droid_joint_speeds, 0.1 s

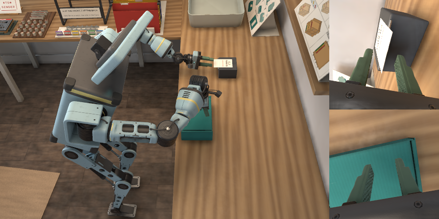R joints 104 3 -76 74 63 -95 67, 571 34 923, 21 0 -98, 1 -100 1, 36. L joints 62 72 -69 88 -65 -27 55, 605 509 841, 98 -1 -18, -18 2 -98, 36. Torso joints 412. Base. Camera 522 -1133 2265, -10 66 -75, 100 7 -7

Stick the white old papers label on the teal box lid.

[0.00, 0.00, 0.00, 0.01, 0.00, 0.00, 0.00, 0.68, 0.06, -0.11, 0.04, -0.15, -0.04, 0.10, 0.01, 0.67, 0.000, 0.000, 0.000, 0.00]
